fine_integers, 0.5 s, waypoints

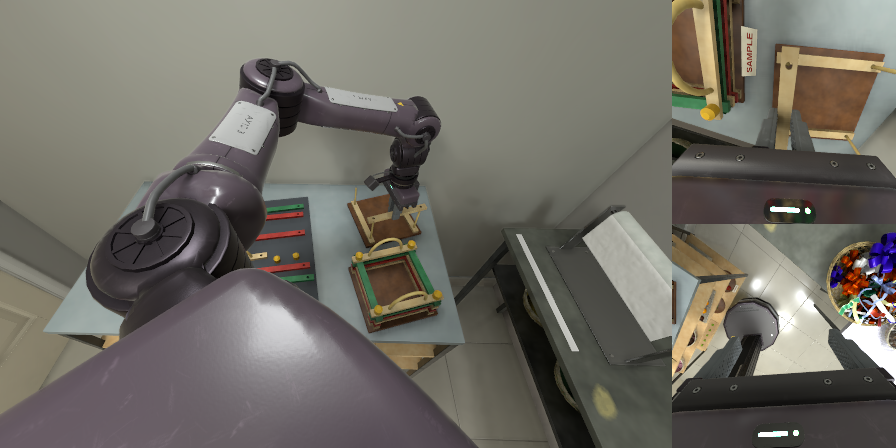R 380 -343 414, 0 0 -100, 0 -100 0, 110. L 542 329 120, 0 -1 -100, 39 92 -1, 16. Base. Head 50 52. Camera 104 58 694, 39 47 -79, 77 -64 0
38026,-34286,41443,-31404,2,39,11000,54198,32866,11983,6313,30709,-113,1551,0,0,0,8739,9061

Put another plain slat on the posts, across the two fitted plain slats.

38040,-34295,41436,-31400,3,45,11000,54269,32735,9138,6416,30766,28,0,9,-3,4,8718,9064
